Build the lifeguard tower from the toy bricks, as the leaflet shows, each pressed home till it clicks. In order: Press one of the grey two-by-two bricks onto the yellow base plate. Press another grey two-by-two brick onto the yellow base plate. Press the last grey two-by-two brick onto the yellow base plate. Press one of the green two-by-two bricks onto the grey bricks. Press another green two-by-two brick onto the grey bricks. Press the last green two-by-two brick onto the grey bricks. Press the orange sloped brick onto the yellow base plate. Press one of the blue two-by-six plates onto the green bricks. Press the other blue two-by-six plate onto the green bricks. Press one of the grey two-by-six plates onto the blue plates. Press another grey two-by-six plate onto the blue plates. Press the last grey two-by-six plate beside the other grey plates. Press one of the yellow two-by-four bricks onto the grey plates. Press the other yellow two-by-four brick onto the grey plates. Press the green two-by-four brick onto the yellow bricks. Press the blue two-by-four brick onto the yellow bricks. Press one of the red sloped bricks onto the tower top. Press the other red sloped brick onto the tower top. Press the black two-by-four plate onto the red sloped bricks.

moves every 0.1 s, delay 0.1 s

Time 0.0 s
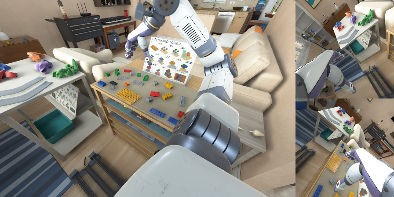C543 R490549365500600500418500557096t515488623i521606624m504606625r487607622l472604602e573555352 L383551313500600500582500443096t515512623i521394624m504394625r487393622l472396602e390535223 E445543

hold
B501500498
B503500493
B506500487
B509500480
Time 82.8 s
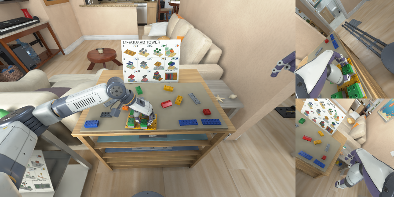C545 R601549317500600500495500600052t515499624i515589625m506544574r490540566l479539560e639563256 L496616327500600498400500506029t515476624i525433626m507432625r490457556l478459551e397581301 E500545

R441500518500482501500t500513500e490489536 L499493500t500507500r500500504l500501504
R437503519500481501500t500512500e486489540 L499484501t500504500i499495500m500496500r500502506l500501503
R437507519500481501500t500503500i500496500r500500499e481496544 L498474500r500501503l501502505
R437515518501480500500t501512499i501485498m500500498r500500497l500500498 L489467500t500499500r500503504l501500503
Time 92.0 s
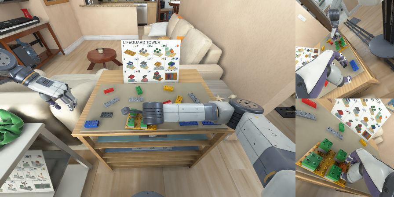C545 R504621334500600501511499599014t515527624i515567625m507545563r490543556l478541551e584581312 L412590328500600500400500500043t515482624i524424626m507424625r490460566l479460559e362560257 E500545

hold
R500500500t502517496i503484496
R500499500t500501500i500499500
Rt500498500i500502500 L500500500
R500498500t500496500i500504500
R500495500t500492500i500507500m500499503r500499502l500500501
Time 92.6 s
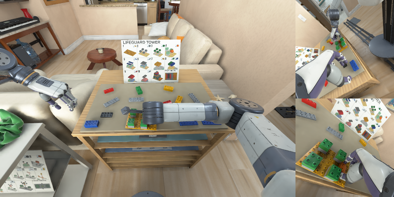C545 R504621334501600501511499599017t515525624i515569625m507545563r490543556l478541551e584581312 L412590327500600500400500500043t515482624i524424626m507424625r490460566l479460559e362560257 E500545

R500491500t500492500i500508500m500500506r500498504l500499504
R500484500t500495500i499504500m500500506r500499503l500499503e500489504
R500478500t500499500m500500506r500497504l501498505e500486505
R500480500i500499500m499499505r500499505l501500503e500485505
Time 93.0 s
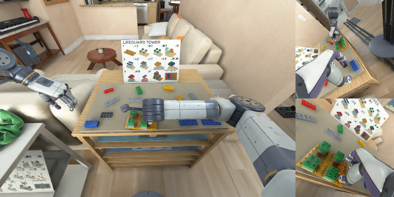C545 R504616334501600501510499599028t515517624i515576625m507544569r490541560l478540554e584579312 L412590327500600500400500500043t515482624i524424626m507424625r490460566l479460559e362560257 E500545

R500488500m499499504l500501503e500486504
R500495500m500500503r500501503l500500502
R500498500r500500502l501499502
Rl501499502
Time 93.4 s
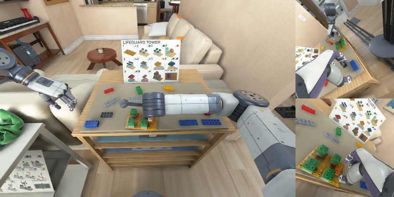C545 R504611334501600501510499599027t515518624i515576625m506543574r490540565l478540558e584573314 L412590327500600500400500500043t515482624i524424626m507424625r490460566l479460559e362560257 E500545

Rr500500501
hold
Rt500499500i500501500
Rt500493501i499509501
Rt500482501i500518501
Rt501477500i500526499
Rt501478498i501519498
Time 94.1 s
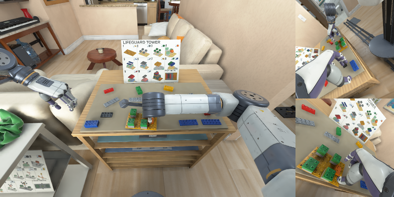C545 R504611333501600501510499599044t514507625i514589627m507544574r490540566l479539560e584573314 L412590327500600500400500500043t515482624i524424626m507424625r490460566l479460559e362560257 E500545

Rt501485497i501512497
Rt500492498
hold
hold
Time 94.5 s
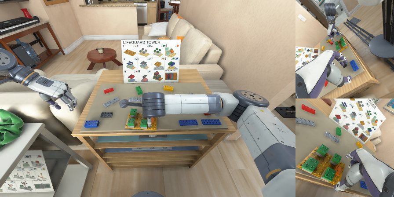C545 R504611333501600501510499599069t515488623i516601625m507544574r490540566l479539560e584573314 L412590327500600500400500500043t515482624i524424626m507424625r490460566l479460559e362560257 E500545

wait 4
R500496500
R500490500e501486503
R499477500e501469506
R500465500e501453507
R500456500e501443505
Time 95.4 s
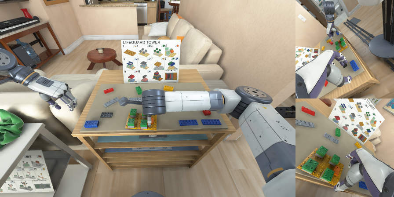C545 R504607333501600501511499599069t515488623i516601625m507544574r490540566l479539560e584568315 L412590327500600500400500500043t515482624i524424626m507424625r490460566l479460559e362560257 E500545

R500453500e502438500
R500453500e502437495
R500459499e502452493
R500470500
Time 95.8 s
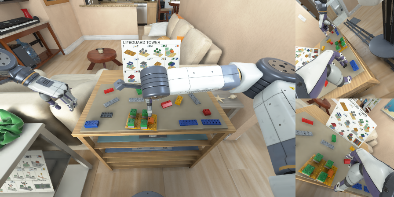C545 R504589333501600501510498599069t515488623i516601625m507544574r490540566l479539560e584543316 L412590327500600500400500500043t515482624i524424626m507424625r490460566l479460559e362560257 E500545

R500483501
R500493501
hold
hold
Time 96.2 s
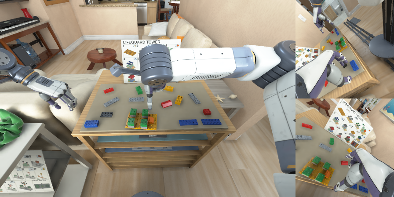C545 R504579333501600501511499599069t515488623i516601625m507544574r490540566l479539560e584536314 L412589327500600500400500500043t515482624i524424626m507424625r490460566l479460559e362560257 E500545

hold
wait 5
R501500500499499501500
R503500500498498503500e508509499
R505499501497497504500e512517499
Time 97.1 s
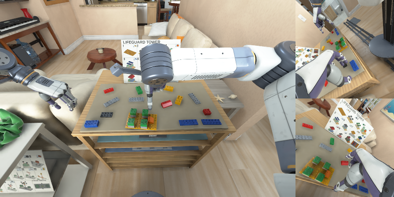C545 R504580333500600500510500600069t515488623i516601625m507544574r490540566l479539560e585536314 L412589327500600500400500500043t515482624i524424626m507424625r490460566l479460559e362560257 E500545

R507499501495497506500e515523498
R510499503494497507500e519528496
R514499504494496508500e523532493
R520499506495496509500e527536489
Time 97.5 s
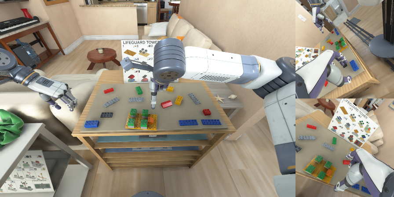C545 R507579334491599493505507600069t515488623i516601625m507544574r490540566l479539560e591545313 L412590327500600500400500500043t515482624i524424626m507424625r490460566l479460559e362560257 E500545

R527499507495496509500e531539484
R534500509496497509500e533542479
R540502510497498509500e533541474
R547504510499499508500e534538468
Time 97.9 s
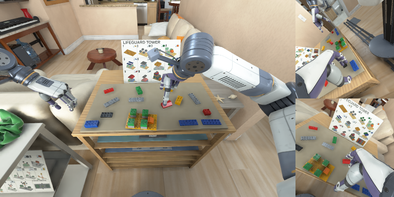C545 R518579337479597486498514599069t515488623i516601625m507544574r490540566l479539560e603560307 L412590327500600500400500500043t515482624i524424626m507424625r490460566l479460559e362560257 E500545

R554505510500500506500e534535463
R560507507502501503500e533531459
R562508504503502500500e531525457
R564507501504502498500e529518455
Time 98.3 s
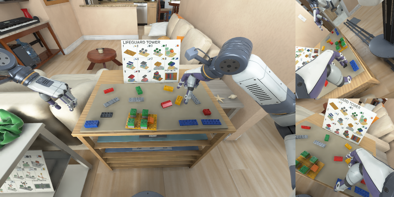C545 R540581340472595487497513599069t515488623i516601625m507544574r490540566l479539560e616575292 L412590327500600500400500500043t515482624i524424626m507424625r490460566l479460559e362560257 E500545

R564505497504501496500e527512454
R562503494504501494500e524506456
R558501492504501492500e521501459
R553499490504501490500e518496463
